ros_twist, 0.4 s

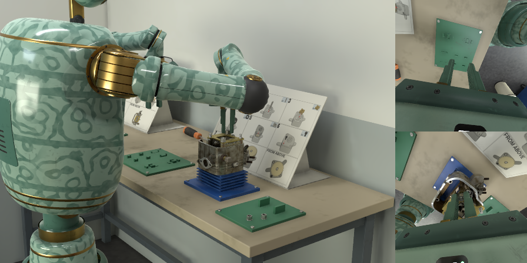R 486 -120 174, 0 0 -100, 78 -63 0, 13. L 394 149 212, 0 1 -100, -100 0 0, 30. Base. Camera -551 -1404 606, 57 78 -26, 81 -58 1

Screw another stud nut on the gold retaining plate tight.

right_twist: {linear: {x: -0.001, y: -0.001, z: 0.000}, angular: {x: 0.00, y: 0.00, z: -0.01}}
right_gripper: {position: 0.028}
left_twist: {linear: {x: 0.000, y: 0.000, z: 0.000}, angular: {x: 0.00, y: 0.00, z: 0.00}}
left_gripper: {position: 0.030}
cmd_vel: {linear: {x: 0.000, y: 0.000}, angular: {z: 0.000}}
